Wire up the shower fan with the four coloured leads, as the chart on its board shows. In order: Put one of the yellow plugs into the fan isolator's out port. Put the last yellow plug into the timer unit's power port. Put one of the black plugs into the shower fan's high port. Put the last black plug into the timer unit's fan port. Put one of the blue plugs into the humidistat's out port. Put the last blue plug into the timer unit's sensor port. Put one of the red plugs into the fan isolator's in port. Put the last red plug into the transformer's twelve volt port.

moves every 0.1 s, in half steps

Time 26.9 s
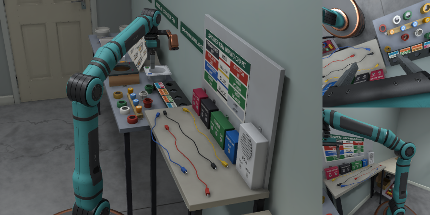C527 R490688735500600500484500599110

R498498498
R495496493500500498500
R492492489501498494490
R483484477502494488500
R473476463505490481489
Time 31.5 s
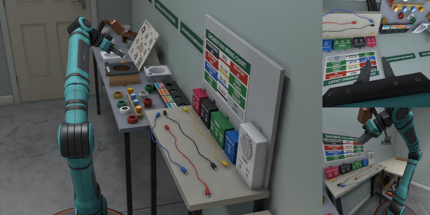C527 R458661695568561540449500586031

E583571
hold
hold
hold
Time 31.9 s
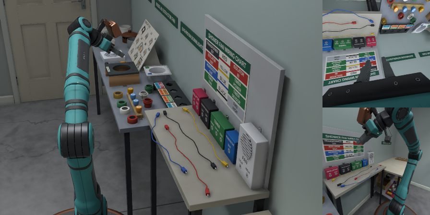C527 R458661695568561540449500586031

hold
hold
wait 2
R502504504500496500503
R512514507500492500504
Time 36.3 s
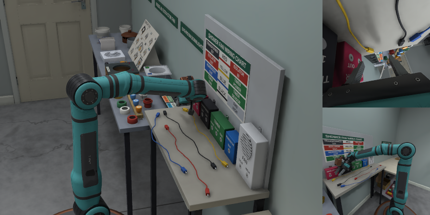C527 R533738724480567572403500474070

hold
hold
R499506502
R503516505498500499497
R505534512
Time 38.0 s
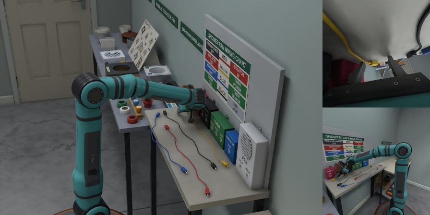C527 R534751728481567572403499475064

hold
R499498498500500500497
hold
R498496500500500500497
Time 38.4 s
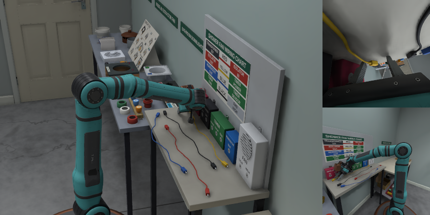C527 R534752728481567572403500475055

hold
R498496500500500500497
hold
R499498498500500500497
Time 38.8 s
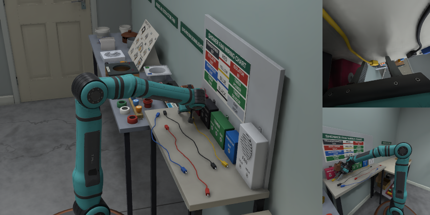C527 R534751728481567572403500475052

hold
R499498498500500500497
hold
R499498498500500500497
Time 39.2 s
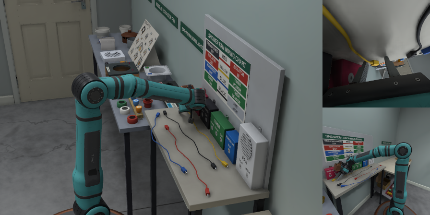C527 R534751728481567572403500475046

hold
R499496498500500498497
hold
R498496500500500500497
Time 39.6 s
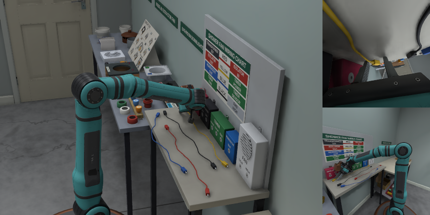C527 R534751728481567572403500475037

hold
R498498500500500500497
hold
R499498498500500500497
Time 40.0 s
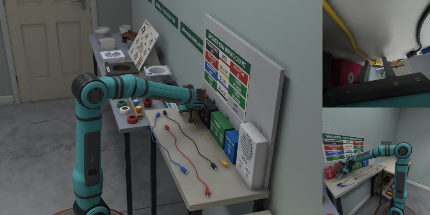C527 R534751728481567572403500475031

hold
R499496498500500500497
hold
R499498498500500500497
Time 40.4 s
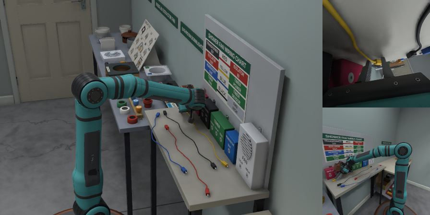C527 R534751728481567572403500475025

hold
R498498500500500500497
hold
R498496500500500500497
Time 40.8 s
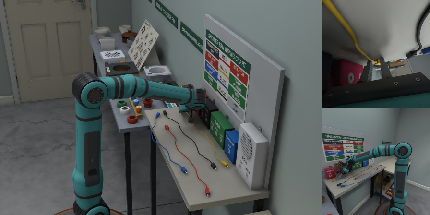C527 R534751728481567572403500475022

hold
R499498498500500500497
hold
R499498498500500498497
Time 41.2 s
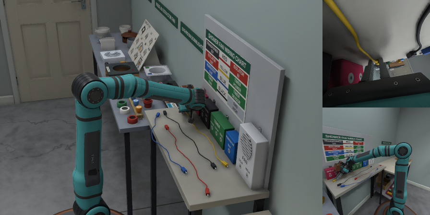C527 R534751728481567572403499475016

hold
R499496498500500500497
hold
R498498500500500500497
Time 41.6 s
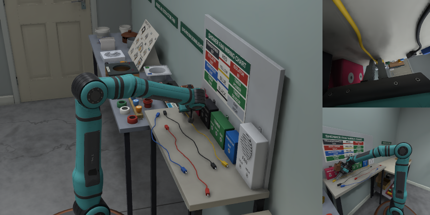C527 R534751728481567572403500475004

hold
R498498500500500500497
hold
hold
hold
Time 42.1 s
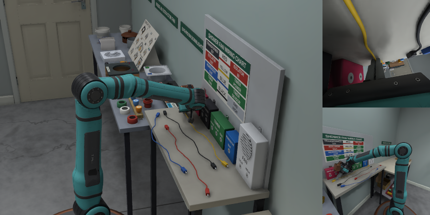C527 R534751728481567572403500475002

hold
R493496496
R489496495
R485496494
R485496496500500500530
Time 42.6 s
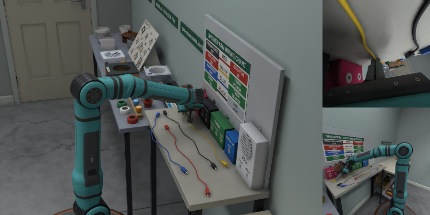C527 R533751727481567572403500475002

hold
hold
R497496497
hold
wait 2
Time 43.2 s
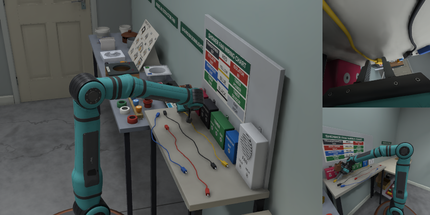C527 R532751727481567571403499475032

R494498499502496499506
R489498501502492499522
R480498505500484500500
R475498508500478500512
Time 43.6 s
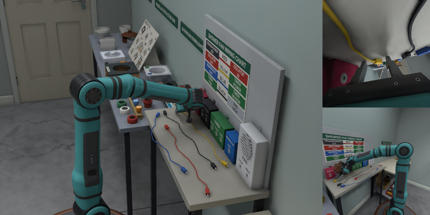C527 R530751728478567571405500470064

R471498508500476500500
R472498508500478500504
R478498507500482500500
R485498505500488500500
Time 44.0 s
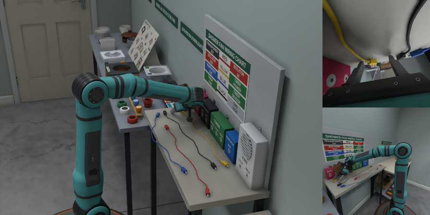C527 R526751729470567568408500460070

hold
hold
R496496498500498500500
R496496498500498500460
R497498496500498500460
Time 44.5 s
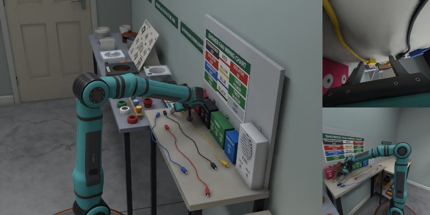C527 R525751729468567567410500457070

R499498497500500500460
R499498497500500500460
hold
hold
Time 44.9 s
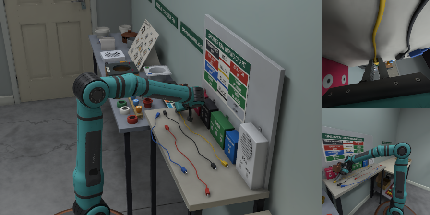C527 R525751729468567567410500457014

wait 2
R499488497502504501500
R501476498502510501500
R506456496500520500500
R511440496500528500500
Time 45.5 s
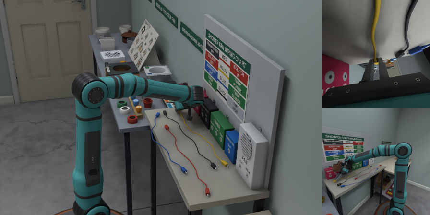C527 R526749729470567568408499461014

R515434496501538498500
R515440495501544498500
R512458495501548498500
R509474496500550500500
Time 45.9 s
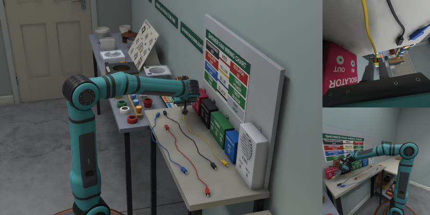C527 R528739729487567573402500482014

R507488495500550500500
R507492495500550500500
R506496492500550498500
R506498492502550498500
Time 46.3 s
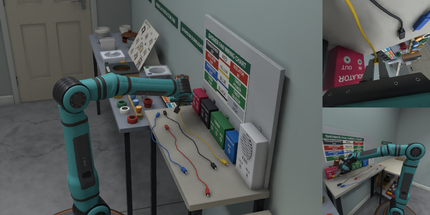C527 R529738728504567574400499506014

R505498491502550498500
R505498491502550500500
R506496490500550500500
R505496490500550500500
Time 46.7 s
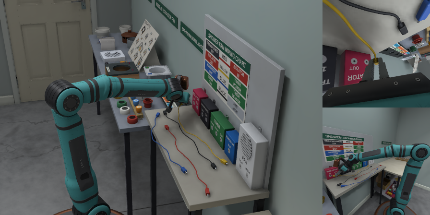C527 R531738727527567569407499537014

R504496490499550498500
R504496489499550498500
R503496489499550498500
R504496488500552500500
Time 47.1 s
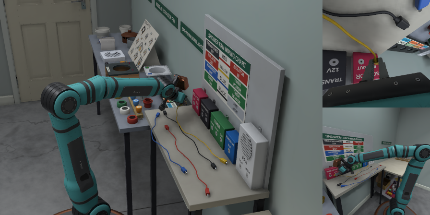C527 R532738725545567559421500561014

R504498489500552500500
R503498489500550500500
R505498489501550499500
R506500487501550498500
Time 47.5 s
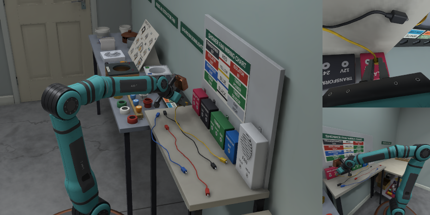C527 R532739724559567544441500581014

R512506487501550498500
R517512487501550498500
R525518491501544498500
R528522495500536500500
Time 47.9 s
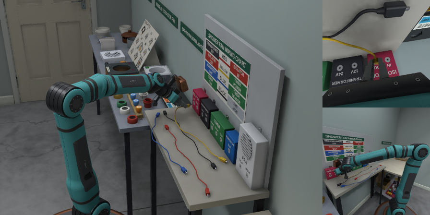C527 R535741722569567527465500594014

R528516500500524500500
R525508502
R515502500
hold
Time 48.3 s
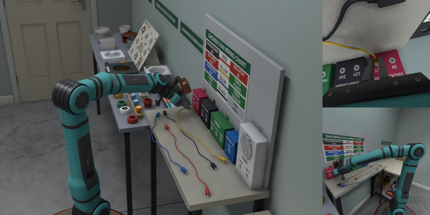C527 R539743723572567519475500597014

hold
hold
R504498499501500498500
R510500501501500496500
R516500502
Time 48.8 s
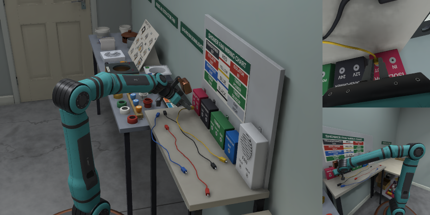C527 R540743723572566519475500597014

R518500503
R520498503
R522500504
R523500506
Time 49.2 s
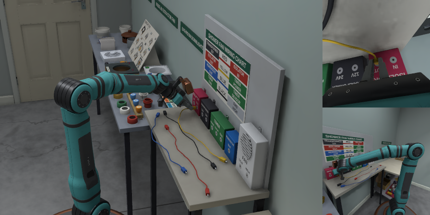C527 R543743723572566519475500597014

R527500507
R527502507
R527502507501500496500
R527502507
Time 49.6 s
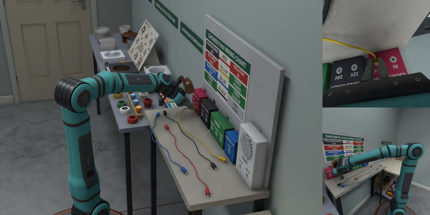C527 R543743724572567519475500597014

hold
hold
hold
hold
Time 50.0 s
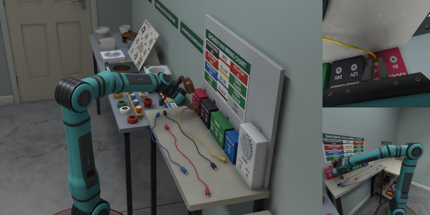C527 R544743724572567519475500597014

hold
R526504505
R528504505
R530504506
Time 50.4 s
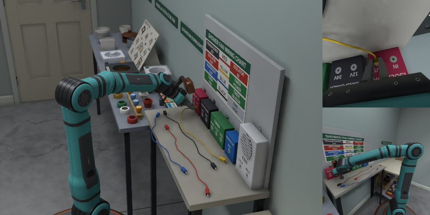C527 R544743724572567519475500597014

hold
hold
R514502502
R502500499
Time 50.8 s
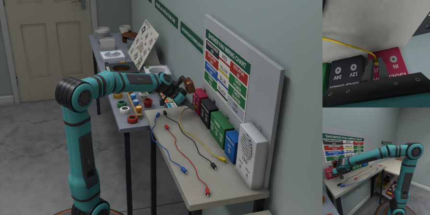C527 R544743724571567519475500597014

R499500498
R497498497
hold
hold
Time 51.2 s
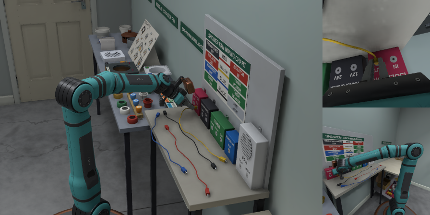C527 R544743724573566519475500597014

R497496497500500500500
hold
hold
R497496497
R499496498
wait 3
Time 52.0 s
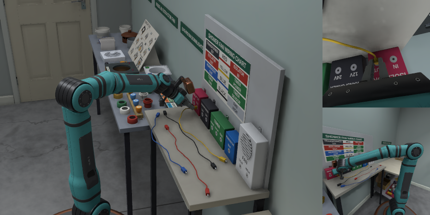C527 R544743724573566519475500597014

R497496497500500500518
hold
hold
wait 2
R497496495500504498500
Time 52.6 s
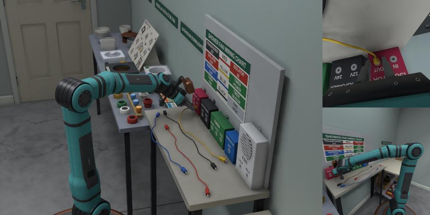C527 R544743724573566519475500597032

R494490490500508498500
R489482477500518498500
R487472460500530500503
R492470435500540500500
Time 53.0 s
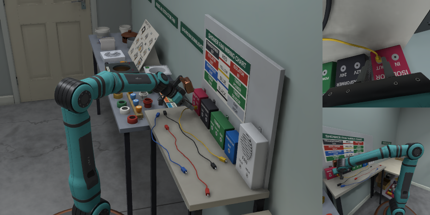C527 R543742722574566515480500598032

R502474409500546500500
R515482383500548500500
R525490363500550500500
R529494351500550500500
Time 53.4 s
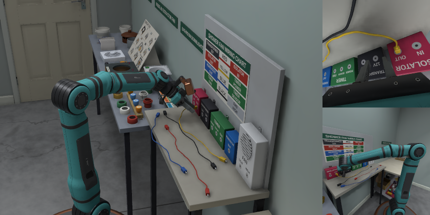C527 R545738705575566494508499600035

R531496349498550500504
R531498347498550500500
R531498347498550500503
R531498347498550501500
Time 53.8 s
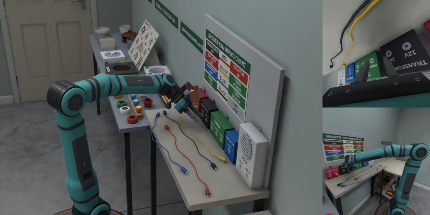C527 R550738681570566474535500594041

R530498348500550500500
R530498348500550500500
R529498348500550500504
R527498348498548501500
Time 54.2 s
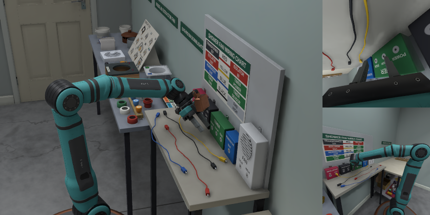C527 R555738657560567456559499581045

R527498351498548501500
R525498359498546501500
R523498370500544500500
R520498389500536500500
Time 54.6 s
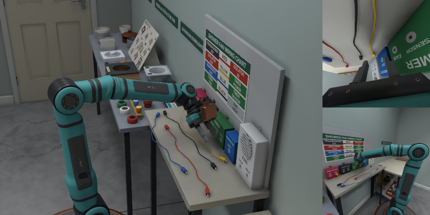C527 R559738636549567444576500565045

R516498407500530500503
R511498431497522500500
R506498451497516501500
R504498472498510499500
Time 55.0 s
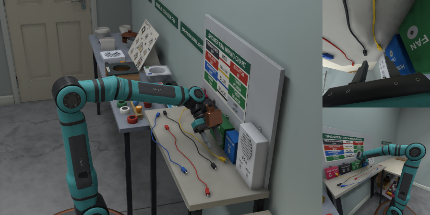C527 R562738621538567436586500551048

hold
R500498496500502500500
hold
hold
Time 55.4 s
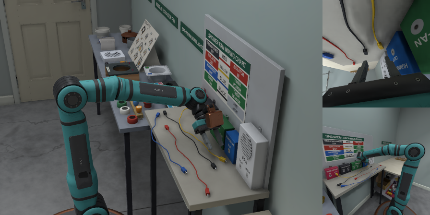C527 R562738620537567435587500549048

R498500499500500500497
R501502498500496500500
R506506497500490500495
R512514495500480500500
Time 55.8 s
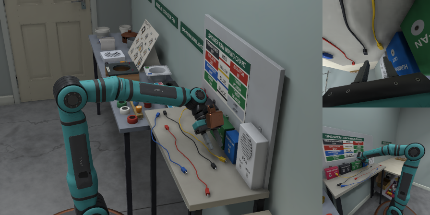C527 R563738619537567436587500550040

R518522492500470500493
R524530491500462500500
R526534491501462498500
R522542491501468498500
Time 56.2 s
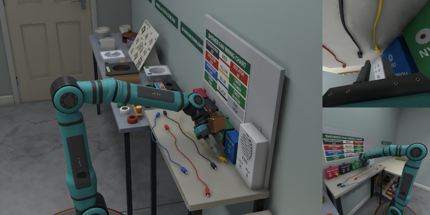C527 R566743618548567444576501565033

R517546493501480498500
R510542495500488500500
R506530497
R500516497
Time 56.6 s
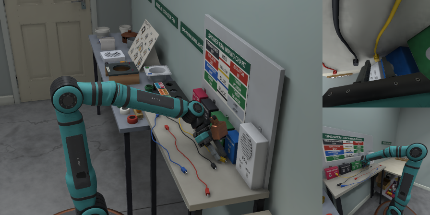C527 R569750617553567448569500572033

R499506499
hold
R499498499500500500467
hold
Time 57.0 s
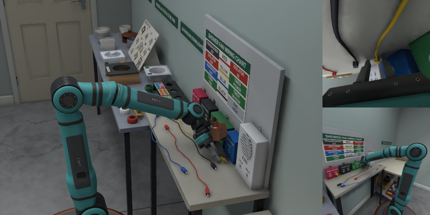C527 R569751617554567449569500572032

hold
hold
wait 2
R497490503500498500500
R498478507500492500500
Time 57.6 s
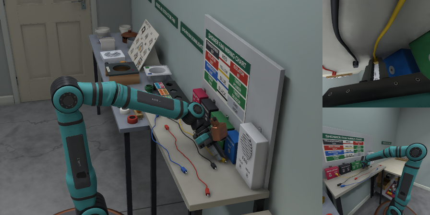C527 R569751617554567449569500573014

R497458514501482499500
R495442524501474499500
R488434540501464499500
R480438558500458500500
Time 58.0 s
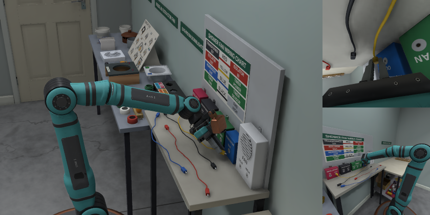C527 R568742622561567458557500582014

R470456577500452500500
R460474593500452500500
R455490603502450499500
R452496609502450499500
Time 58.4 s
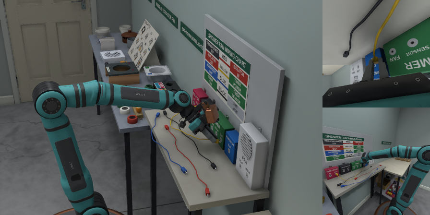C527 R562738636570567475533501594014

R451498610502450499500
R449498611502450499500
R449500611502450500500
R452502608502450500500
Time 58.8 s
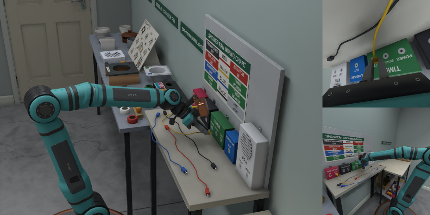C527 R555738654574567495507500600014

R466510596500452500500
R481520583500454502500
R500524562502460500500
R512524545502468500500
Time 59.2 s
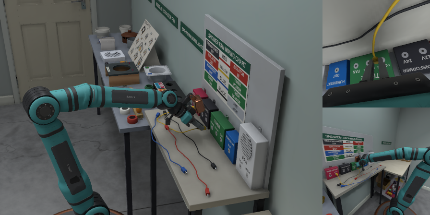C527 R552741667573567513482500598014

R518518527502478500500
R519510516
R515504508
hold
